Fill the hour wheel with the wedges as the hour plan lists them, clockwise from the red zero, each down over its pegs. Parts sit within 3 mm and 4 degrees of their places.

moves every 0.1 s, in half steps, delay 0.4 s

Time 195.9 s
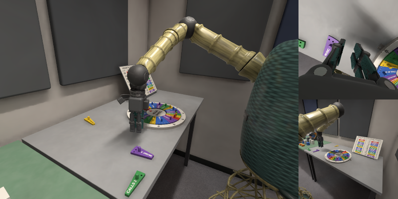C520 R492590391500600501526499597028e555477480

R507508397497572501500e483474390
R506518411499564502500e486484401
R505526429500550500500
R503524455498532499500
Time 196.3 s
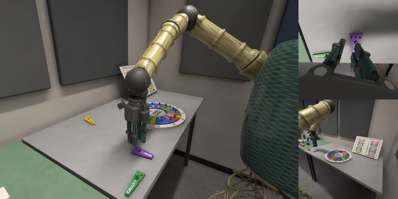C520 R494590367500600501574499567028e549469456

R500514479497516501500
R501504494499506502500
hold
hold
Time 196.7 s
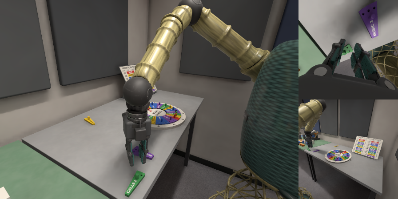C520 R495595349500600501595500530028e545466434

hold
R500506496498498499500
R502514489
R503524488
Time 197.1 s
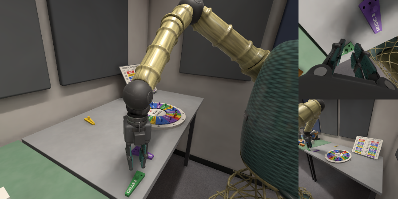C520 R495596348499600500597501525028e545465430

R502530489500498500500
R501528494e487520495
R500522500e491516499
hold
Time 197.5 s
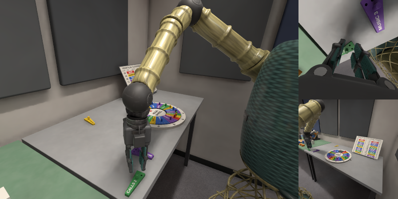C520 R495598346500600500596500526028e544467429

hold
R503500499500500500472
hold
R500500500
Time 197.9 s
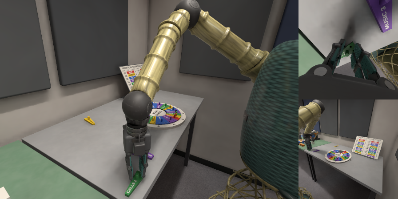C520 R495603345500600500596500527028e541470427

hold
hold
hold
R500488500
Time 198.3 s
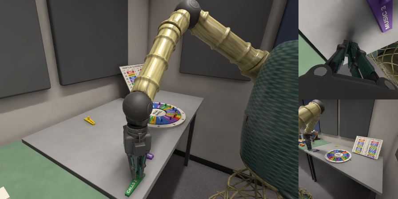C520 R496604345500600500596500527011e541470427

R500472500
R501448503500498500500e515476518
R499432509500494500500e519472530
R495440532500486500500e518480548
R495464555501474498500e514496566
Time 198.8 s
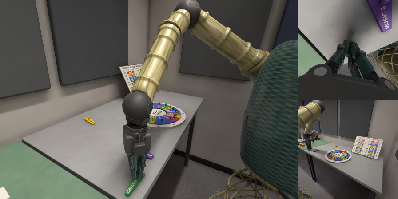C520 R496603345500600500596500527010e542470427

R490484584500458500500e512512590
R487496609500446500500e514524610
R489500621500440500500e519530618
R488502623500438500500e524532616
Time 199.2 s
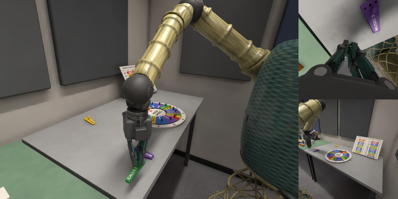C520 R495590348500600500595500532010e546464434

R489502621500438500500e530532611
R489500621500438500500e535534606
R486500622502438501500e540536602
R488500623502438501500e541538596
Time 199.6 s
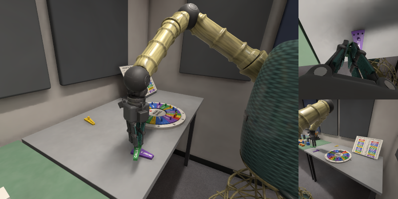C520 R493588370500600499576500565010e549468457

R488500623502438501500e547536590
R489500621500438500500e548536584
R489500621501438498500e549536578
R486500622502438501500e549534571
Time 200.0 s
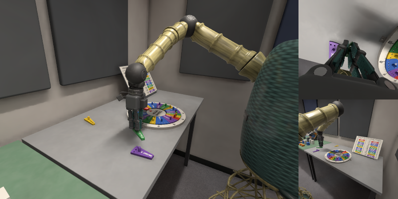C520 R490588397500600499538501593010e557476482

R486500622502438501500e549536566
R488500623502438501500e550536562
R487500620502440501500e547532553
R488502611500442500500e543530546
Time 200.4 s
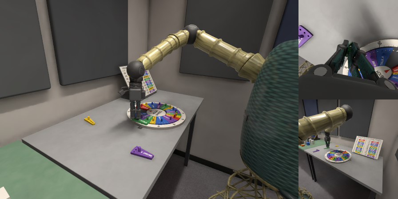C520 R488588424501600499491501600010e568485501

R490504592500452500500e532524533
R494510566502466501500e521524524
R498522536502480501500e509518512
R497530512e498514503
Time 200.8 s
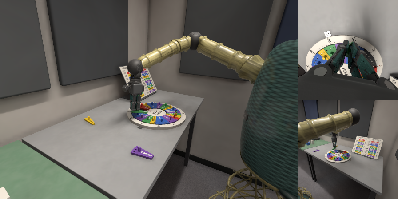C520 R485589451501600500447500585010e579493515

R498524503502498501500
R500514500
R501506498
hold
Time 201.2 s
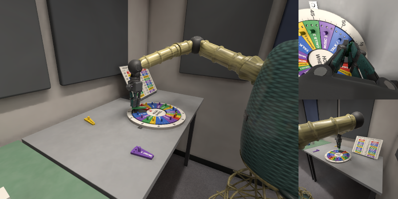C520 R483591467501600500426501568010e585498521

R499500497
hold
hold
hold
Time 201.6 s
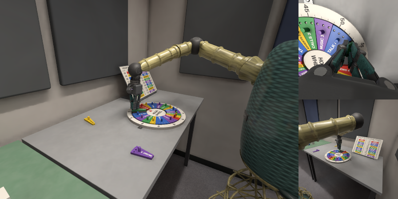C520 R483595467500600501426500567010e584499521

R500502500500498500500
R500506500
R500508500500498500500
R500510500
R501510498
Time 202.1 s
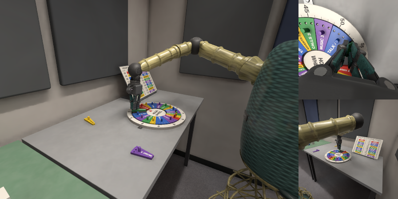C520 R483595467500600501426500567010e584499521

R502510497
R500508496
R499506497500502500500
R498506499
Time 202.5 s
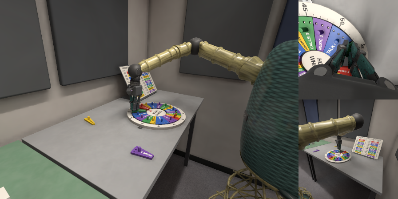C520 R483597467500600500425500566010e583500521

R500506500
R500504500
hold
hold
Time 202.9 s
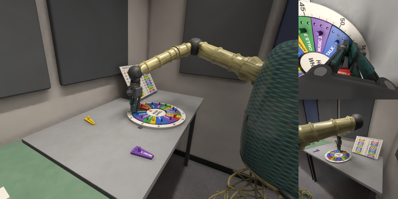C520 R483599467500600501425500566010e583501521

R501500498500500500510
R501500498500500500508
hold
hold
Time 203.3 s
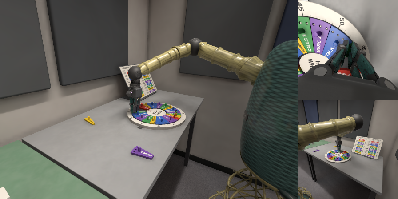C520 R483600467501600501425500566011e582501521

R500496500
R500488500
R498474499
R497456498500502500500
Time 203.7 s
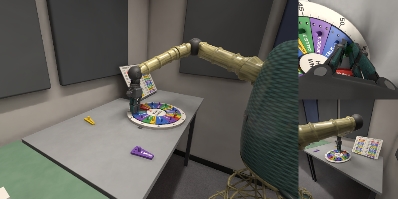C520 R483600467501600501425500566019e582501521

R487452495500514500509e498482492
R473466491500528500500e482486483
R453484486500546500500e463488469
R434496482501566498500e446494457
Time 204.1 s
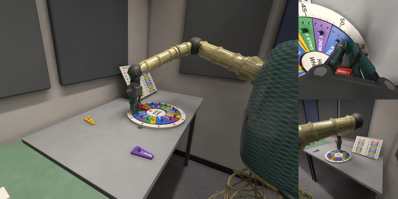C520 R483596467500600500425500567019e583500521

R423500478501576498500e435500448
R419500476500580500500e434498443
R417500475502584501500e436498439
R416500476502584501500e438500436
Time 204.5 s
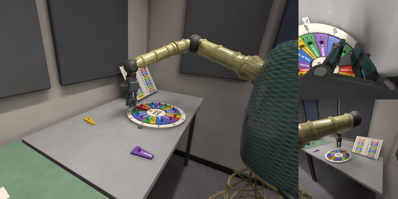C520 R475590465501600500447500584028e580496517

R415502478502584501500e439506434
R416500476502584501500e441508431
R416500476501584503500e440512428
R418500477502584501500e442516424
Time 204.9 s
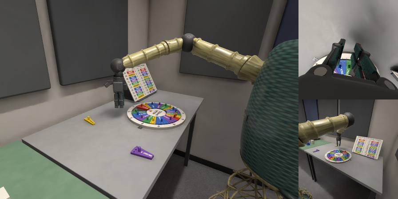C520 R457590460501600500506500600028e565496504

R418504477502582501500e442524422
R418508477502582501500e444532418
R426516480502576501500e446544422
R436524483502564501500
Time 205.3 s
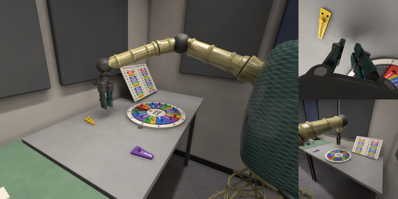C520 R439590455501600500564500577028e551498489

R453526489501546503500
R475520495501526503500
R491510499502512501500
hold
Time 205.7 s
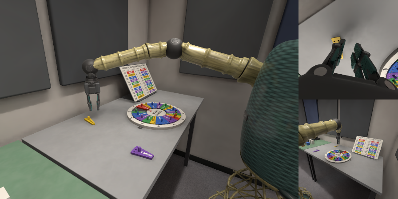C520 R422592450501600500596499528028e539506471

hold
hold
hold
R500506493
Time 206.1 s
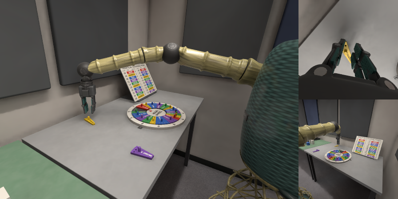C520 R417595449500600500600500510028e534512463

R499514486
R498524483500498500500
R498528487
R500526493
R501520498
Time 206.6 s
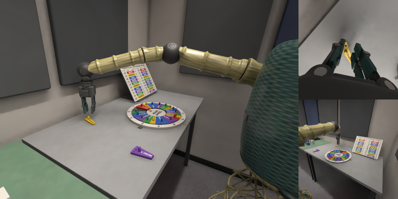C520 R417596448500600500599500510028e533512462

hold
hold
R500498500499500502472
hold
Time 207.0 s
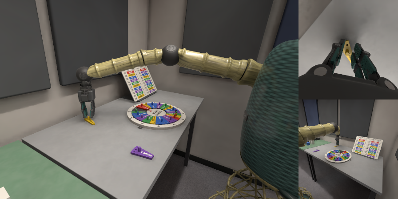C520 R417602445500600500599500511028e532515461

hold
hold
hold
hold
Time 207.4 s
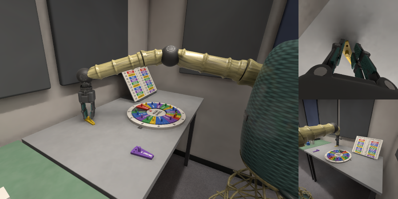C520 R417603445500600500599500511025e532515461

R500488500
R500472500
R502446501e507472504
R508430502500498500500e512462512
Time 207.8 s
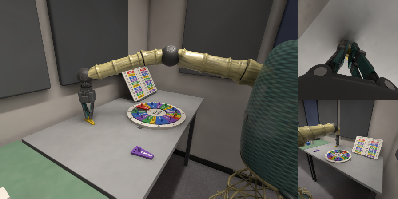C520 R417603446500600500599500511010e532515461

R526442511500492500500e523452532
R545464522500486500500e534450553
R568482535500480500500e550446576
R588494544499474497500e564448589
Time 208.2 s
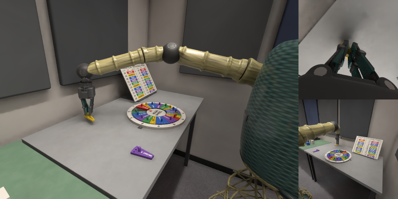C520 R417595446499600500599501511010e533512462

R599498549498470499500e571450593
R602498551498468499500e575456590
R602498551499470497500e576466584
R601500550499470497500e576474580
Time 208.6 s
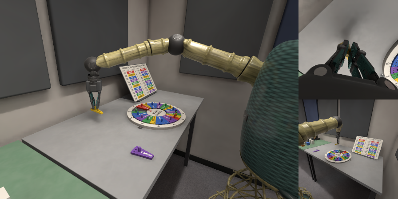C520 R429588452499600501597501523010e541500473

R601500550499468497500e580478577
R602498551499468497500e582480574
R601500550501470498500e583484567
R594502546501472498500e580490561
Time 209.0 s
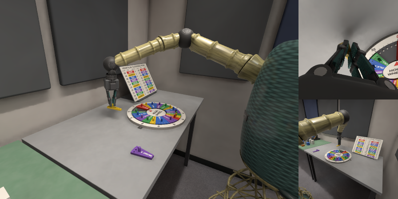C520 R448588461499600500591501542010e558490493

R575506537499478497500e564500549
R555512528499484497500
R532526517501490498500
R514534508
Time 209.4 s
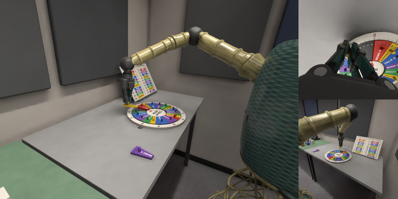C520 R472588473499600500577501564010e576485509

R503528502
R500518500500498500500
hold
R501502498500500500500
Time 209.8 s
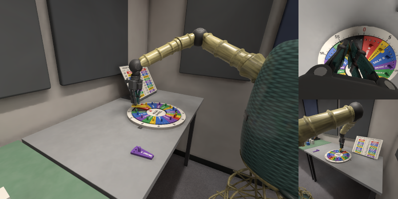C520 R483592479500600500569500572010e586485517

hold
hold
hold
R497504501
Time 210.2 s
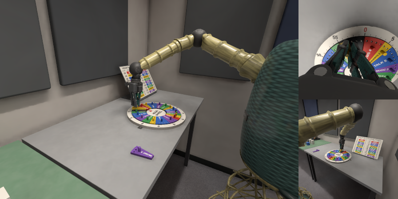C520 R483595479500600500569500573010e586487517

R497508501500498500500
R500508500
R500506500
R500504500
R501506498
R499506497
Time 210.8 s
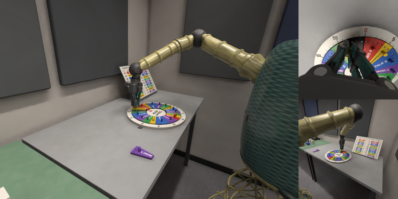C520 R483596479500600500568500573010e585487517

R499508497500502500500
R499508497
R499508497
R501506498
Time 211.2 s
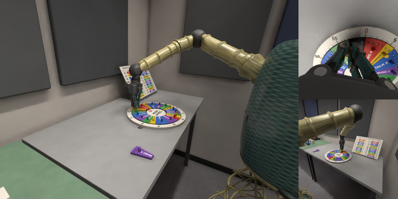C520 R483597479500600500568500573010e585488517

R501506498
hold
hold
R498500499500500500510
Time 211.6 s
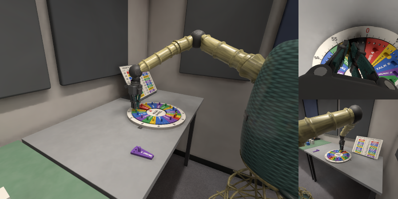C520 R483599479500600500569500572010e584488517

R498500499500500500508
hold
hold
R501498498
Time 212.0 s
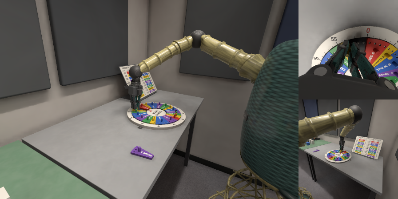C520 R483600479500600500569500572010e584489517

R501492498
R500482500
R499462497
R502450489500500500509e513480498
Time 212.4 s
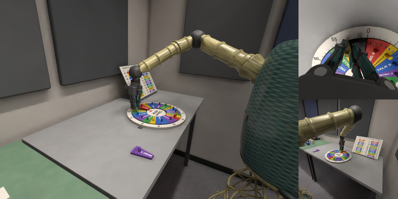C520 R483600479500600500569500572019e583489516

R503458467500498500500e504482493
R505476445500496500500e491482483
R504488414500494500500e477480472
R507494390500492500500e466480464
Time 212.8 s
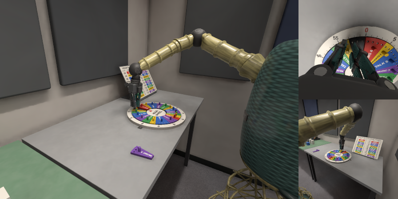C520 R483594478500600500569500572019e585486516

R508498380500490500500e458480457
R510500376500490500500e454484452
R511500374498490499500e454484448
R508498375498490499500e452484444
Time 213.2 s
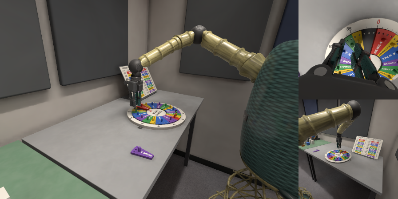C520 R484590467500600500567500574028e583482513

R508498375500490500500e451486441
R508498375500490500500e451488437
R510500376498490499500e451492434
R509498378497490501500e453492430
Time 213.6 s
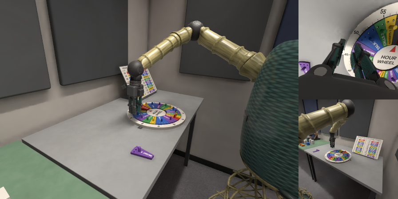C520 R486590440500600500561500579028e574478502

R509504378499490502500e452494428
R510510381500492500500e451500425
R508520396498492499500e454508431
R506526415498494499500e462514443
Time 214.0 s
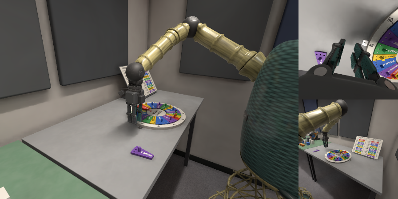C520 R488590409500600500554500584028e562475488

R504522449e475512464
R503514476499498502500
R501504491
hold
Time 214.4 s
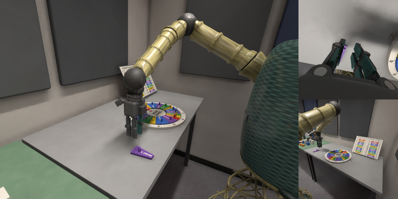C520 R490593385500600500549500587028e552474471

R500500500
hold
hold
R506506497500498500500
